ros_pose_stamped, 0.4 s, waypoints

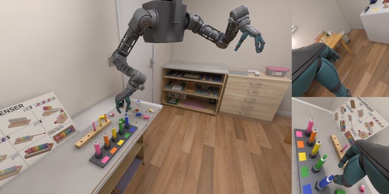R 247 -533 150, 2 -3 -100, -25 -97 2, 13, tips 15 27 124, 16 66 126, 7 45 69, -10 40 63. L 543 169 477, 0 0 -100, -100 0 0, 96, tips 15 12 123, 21 -106 124, 4 -106 125, -13 -107 122. Base. Camera 893 -798 570, -75 50 -43, 56 83 -1
right_pose: {position: {x: 0.2470, y: -0.5329, z: 0.1504}, orientation: {x: 0.992, y: -0.128, z: 0.010, w: 0.012}}
right_gripper: {position: 0.0130}
right_thumb: {thumb_x: 0.0153, thumb_y: 0.0273, thumb_z: 0.1244}
right_index: {index_x: 0.0155, index_y: 0.0659, index_z: 0.1257}
right_middle: {middle_x: 0.0065, middle_y: 0.0446, middle_z: 0.0693}
right_ring: {ring_x: -0.0099, ring_y: 0.0403, ring_z: 0.0632}
left_pose: {position: {x: 0.5428, y: 0.1685, z: 0.4774}, orientation: {x: 0.707, y: -0.707, z: 0.000, w: 0.000}}
left_gripper: {position: 0.0960}
left_thumb: {thumb_x: 0.0151, thumb_y: 0.0120, thumb_z: 0.1231}
left_index: {index_x: 0.0211, index_y: -0.1057, index_z: 0.1242}
left_middle: {middle_x: 0.0040, middle_y: -0.1062, middle_z: 0.1253}
left_ring: {ring_x: -0.0125, ring_y: -0.1069, ring_z: 0.1215}
base: {forward: 0.0000, left: 0.0000, turn_left: 0.000}

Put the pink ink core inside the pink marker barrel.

right_pose: {position: {x: 0.1773, y: -0.6844, z: 0.1592}, orientation: {x: 0.966, y: -0.257, z: 0.006, w: -0.001}}
right_gripper: {position: 0.0119}
right_thumb: {thumb_x: 0.0154, thumb_y: 0.0277, thumb_z: 0.1244}
right_index: {index_x: 0.0152, index_y: 0.0656, index_z: 0.1257}
right_middle: {middle_x: 0.0066, middle_y: 0.0443, middle_z: 0.0733}
right_ring: {ring_x: -0.0099, ring_y: 0.0402, ring_z: 0.0649}
left_pose: {position: {x: 0.5428, y: 0.1683, z: 0.4775}, orientation: {x: 0.707, y: -0.707, z: 0.000, w: 0.000}}
base: {forward: 0.0001, left: -0.0001, turn_left: 0.000}
